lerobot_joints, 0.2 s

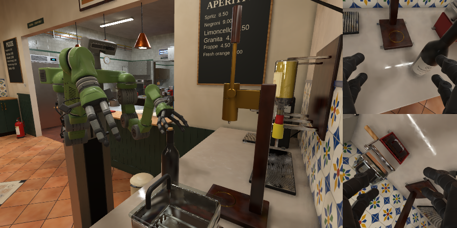R joints 24 25 91 27 136 141 -33, 607 -383 316, 56 -5 -83, -63 62 -46, 75, tips 18 -46 147, 18 45 146, -18 45 146, -18 -45 146. L joints -21 6 58 92 131 132 -129, 586 5 244, 72 -26 -64, -25 -96 12, 112, tips 18 64 146, 18 -64 146, -18 -64 146, -18 64 146. Torso joints 688. Camera 993 -686 474, -52 83 -20, 85 53 0
{"right_j1.pos": 24.1, "right_j2.pos": 24.7, "right_j3.pos": 91.0, "right_j4.pos": 26.7, "right_j5.pos": 136.2, "right_j6.pos": 141.1, "right_j7.pos": -32.9, "right_grip.pos": 59, "right_thumb_x.pos": 18.4, "right_thumb_y.pos": -45.7, "right_thumb_z.pos": 146.5, "right_index_x.pos": 18.4, "right_index_y.pos": 44.9, "right_index_z.pos": 146.4, "right_middle_x.pos": -18.4, "right_middle_y.pos": 44.9, "right_middle_z.pos": 146.4, "right_ring_x.pos": -18.4, "right_ring_y.pos": -44.9, "right_ring_z.pos": 146.4, "left_j1.pos": -21.3, "left_j2.pos": 5.6, "left_j3.pos": 57.7, "left_j4.pos": 91.6, "left_j5.pos": 131.0, "left_j6.pos": 131.5, "left_j7.pos": -128.9, "left_grip.pos": 88, "left_thumb_x.pos": 18.4, "left_thumb_y.pos": 63.7, "left_thumb_z.pos": 146.3, "left_index_x.pos": 18.4, "left_index_y.pos": -63.9, "left_index_z.pos": 146.5, "left_middle_x.pos": -18.4, "left_middle_y.pos": -63.9, "left_middle_z.pos": 146.5, "left_ring_x.pos": -18.4, "left_ring_y.pos": 63.9, "left_ring_z.pos": 146.5, "t1.pos": 688.1}

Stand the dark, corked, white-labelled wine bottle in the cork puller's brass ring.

{"right_j1.pos": 23.9, "right_j2.pos": 21.2, "right_j3.pos": 93.6, "right_j4.pos": 31.4, "right_j5.pos": 139.6, "right_j6.pos": 138.4, "right_j7.pos": -36.9, "right_grip.pos": 59, "right_thumb_x.pos": 18.4, "right_thumb_y.pos": -45.5, "right_thumb_z.pos": 146.5, "right_index_x.pos": 18.4, "right_index_y.pos": 45.3, "right_index_z.pos": 146.4, "right_middle_x.pos": -18.4, "right_middle_y.pos": 45.3, "right_middle_z.pos": 146.4, "right_ring_x.pos": -18.4, "right_ring_y.pos": -45.3, "right_ring_z.pos": 146.4, "left_j1.pos": -27.9, "left_j2.pos": -1.8, "left_j3.pos": 49.7, "left_j4.pos": 104.0, "left_j5.pos": 134.6, "left_j6.pos": 117.0, "left_j7.pos": -120.6, "left_grip.pos": 89, "left_thumb_x.pos": 18.4, "left_thumb_y.pos": 63.9, "left_thumb_z.pos": 146.2, "left_index_x.pos": 18.4, "left_index_y.pos": -64.2, "left_index_z.pos": 146.4, "left_middle_x.pos": -18.4, "left_middle_y.pos": -64.2, "left_middle_z.pos": 146.4, "left_ring_x.pos": -18.4, "left_ring_y.pos": 64.2, "left_ring_z.pos": 146.4, "t1.pos": 688.4}
